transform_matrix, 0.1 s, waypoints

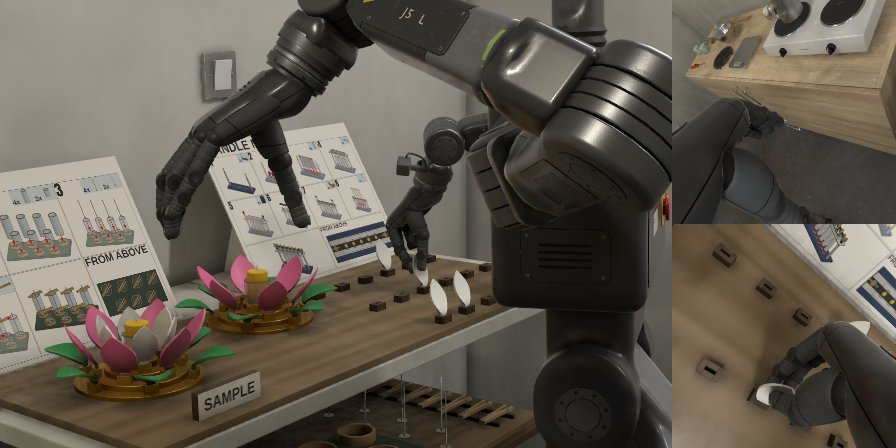R 340 -495 61, -26 9 -96, 91 -32 -27, 0, tips 15 39 124, 24 52 125, 6 52 125, -10 40 61, -21 40 56. L 242 423 317, 0 0 -100, -87 -50 0, 96, tips 15 12 123, 21 -106 124, 4 -106 125, -13 -107 122, -28 -104 102. Base. Camera -193 1332 504, 34 -92 -19, -94 -34 -3
right matrix: 0.331 0.908 -0.257 0.340 0.944 -0.318 0.093 -0.495 0.003 -0.273 -0.962 0.061; gripper: 0.000; thumb: 0.015 0.039 0.124; index: 0.024 0.052 0.125; middle: 0.006 0.052 0.125; ring: -0.010 0.040 0.061; little: -0.021 0.040 0.056
left matrix: 0.498 -0.867 0.002 0.242 -0.867 -0.498 0.002 0.423 -0.001 -0.002 -1.000 0.317; gripper: 0.096; thumb: 0.015 0.012 0.123; index: 0.021 -0.106 0.124; middle: 0.004 -0.106 0.125; ring: -0.013 -0.107 0.122; little: -0.028 -0.104 0.102
base: 0.000 0.000 0.000

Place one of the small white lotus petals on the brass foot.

right matrix: 0.331 0.908 -0.256 0.340 0.944 -0.318 0.093 -0.496 0.003 -0.273 -0.962 0.074; thumb: 0.016 0.050 0.120; index: 0.022 0.046 0.123; middle: 0.006 0.049 0.123; ring: -0.010 0.040 0.059; little: -0.021 0.040 0.054
left matrix: 0.491 -0.871 -0.001 0.243 -0.871 -0.491 0.002 0.424 -0.002 0.000 -1.000 0.316
